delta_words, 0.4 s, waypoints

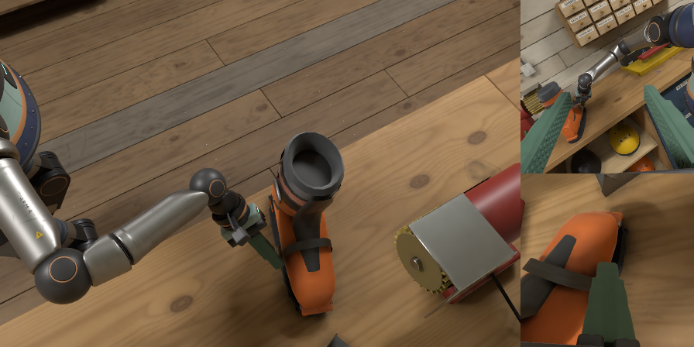R 110 1044 388, 61 71 -35, -78 49 -39, 0. L -305 738 957, 20 7 -98, -92 36 -16, 80. Camera 1130, 6 87 49, 100 -7 0

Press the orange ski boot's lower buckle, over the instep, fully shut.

R right 4 down 22 tipleft 1 open 1 L right 4 down 1 near 1 tipaway 0
